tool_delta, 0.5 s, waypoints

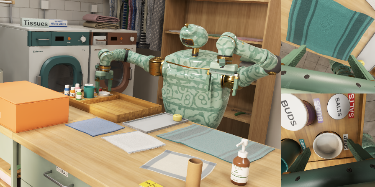R -190 486 2130, 1 100 -1, 62 0 78, 95. L 377 310 1528, 0 100 -1, -84 1 55, 110. Base. Camera 545, 2 22 97, 100 -8 0

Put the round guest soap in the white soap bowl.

R492506440500500500500 L500500501 B500500500
